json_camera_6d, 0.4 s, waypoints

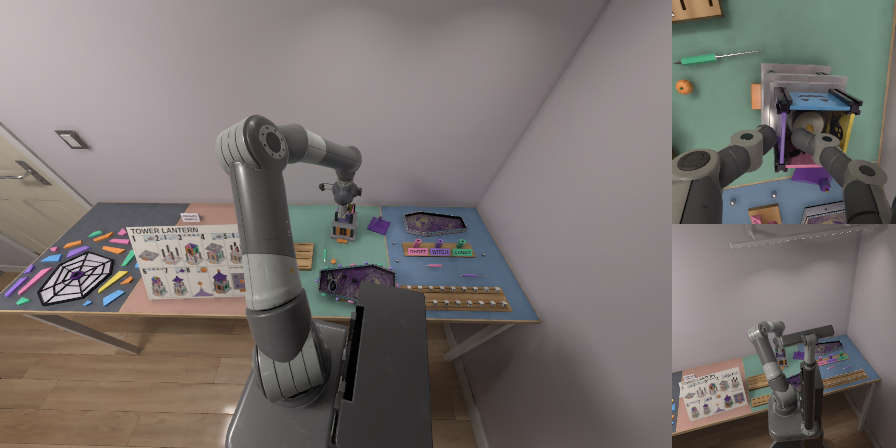R 36 -51 976, 1 60 80, 20 -79 58, 14, tips 0 -19 176, 30 123 159, 0 17 178, -30 123 158. Base. Head -78 48. Camera 859, 0 -67 -74
{"arm": {"position": [0.036, -0.051, 0.976], "rotation": [-0.979, -0.160, 0.128, 0.205, -0.786, 0.584], "gripper": 0.014, "thumb": [0.000, -0.019, 0.176], "index": [0.030, 0.123, 0.159], "middle": [0.000, 0.017, 0.178], "ring": [-0.030, 0.123, 0.158]}, "base": [0.000, 0.000, 0.000], "head": [-1.360, 0.838]}

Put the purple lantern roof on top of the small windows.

{"arm": {"position": [0.074, -0.083, 0.961], "rotation": [-0.966, -0.197, 0.165, 0.256, -0.772, 0.582], "gripper": 0.027, "thumb": [0.000, -0.026, 0.176], "index": [0.030, 0.125, 0.157], "middle": [0.000, 0.024, 0.178], "ring": [-0.030, 0.124, 0.157]}, "base": [0.000, 0.000, 0.000], "head": [-1.359, 0.838]}
